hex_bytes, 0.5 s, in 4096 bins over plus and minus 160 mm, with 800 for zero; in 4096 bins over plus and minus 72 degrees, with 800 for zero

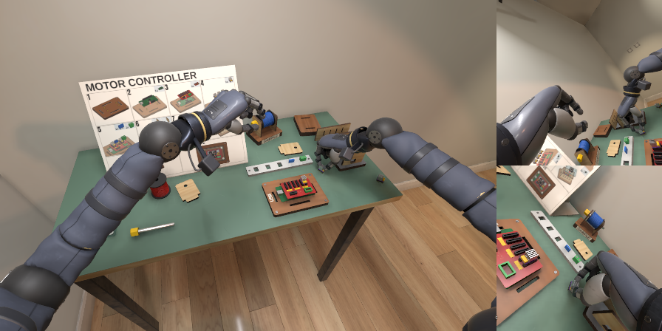R 232 531 524, -4 100 5, -60 -6 79, 2, tips 15 33 124, 16 56 125, 6 44 71, -10 40 62, -21 39 56. L 21 317 452, 58 65 50, -49 76 -42, 5, tips 15 -32 124, 15 -62 126, 6 -44 74, -10 -40 66, -21 -39 60. Base. Head -14 46. Camera 559, 0 71 70, 100 0 0

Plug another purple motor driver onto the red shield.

95082B50B8077EE880FEF8008008008008008008018037D08028057DB7F88027E3800800800800800800F15800800800800800800800800800800800800800800800800800800800800
